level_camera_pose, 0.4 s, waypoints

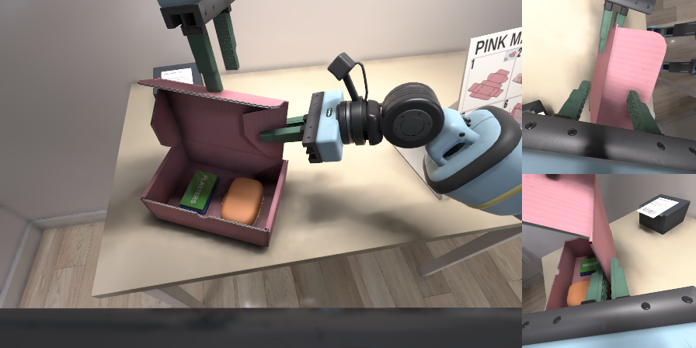R 14 322 304, -89 40 23, 25 0 97, 7. L -54 216 321, 16 97 -18, -27 -13 -95, 56. Base. Head 0 56. Camera 1274, 0 83 56, 100 0 0
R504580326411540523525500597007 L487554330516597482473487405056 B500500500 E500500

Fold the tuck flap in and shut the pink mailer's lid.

R504580326411540523526501597005 L486563329513595470474474407056 E501500
